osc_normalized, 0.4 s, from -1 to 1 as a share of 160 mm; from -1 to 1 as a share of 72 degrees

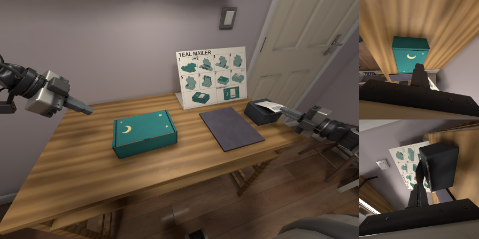R 403 -576 105, 96 26 -7, -8 0 -100, 0. L 516 161 188, 23 -50 -84, 97 1 25, 0. Base. Head -17 41. Camera 120 -25 434, 72 -22 -66, -29 -96 0

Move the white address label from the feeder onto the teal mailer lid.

[0.319, 0.574, 0.253, 0.000, 0.083, 0.010, 1.00, 0.000, 0.000, 0.000, 0.000, 0.000, 0.000, 1.00, 0.000, 0.000, 0.000, 0.000, 0.000]
